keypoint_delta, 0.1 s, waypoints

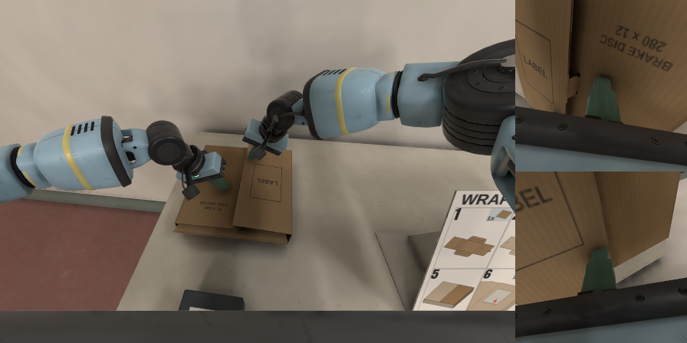R -16 445 440, -39 89 22, -90 -42 9, 0. L -96 465 338, 43 89 13, -90 43 9, 0. Base. Head 0 50. Camera 537, 0 77 64, 100 0 0

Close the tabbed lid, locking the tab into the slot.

R498506500504502500496498500 L500504501495502499503498499 B500500500 E498501
